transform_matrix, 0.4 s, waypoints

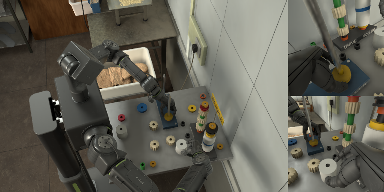R 444 -177 102, -40 49 -77, 77 64 0, 27, tips 13 12 104, 13 66 105, 5 37 62, -8 34 55, -18 32 50. L 451 52 53, -12 -39 -91, -95 30 -1, 30, tips 13 -9 104, 13 -65 106, 5 -38 53, -8 -36 47, -18 -35 43. Base. Camera 91 -784 1476, 16 57 -81, 95 -32 -4
right matrix: -0.495 0.769 -0.405 0.444 0.590 0.639 0.493 -0.177 0.638 0.005 -0.770 0.102; gripper: 0.027; thumb: 0.013 0.012 0.104; index: 0.013 0.066 0.105; middle: 0.005 0.037 0.062; ring: -0.008 0.034 0.055; little: -0.018 0.032 0.050
left matrix: -0.278 -0.953 -0.116 0.451 -0.870 0.301 -0.391 0.052 0.408 -0.008 -0.913 0.053; gripper: 0.030; thumb: 0.013 -0.009 0.104; index: 0.013 -0.065 0.106; middle: 0.005 -0.038 0.053; ring: -0.008 -0.036 0.047; little: -0.018 -0.035 0.043
base: 0.000 0.000 0.000

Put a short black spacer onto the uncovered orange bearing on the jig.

right thumb: 0.013 0.011 0.105
left matrix: 0.033 -0.997 0.067 0.413 -0.900 -0.059 -0.432 0.071 0.435 -0.046 -0.899 0.065; gripper: 0.035; thumb: 0.013 -0.006 0.104; index: 0.013 -0.072 0.105; middle: 0.005 -0.037 0.061; ring: -0.008 -0.034 0.053; little: -0.018 -0.033 0.047
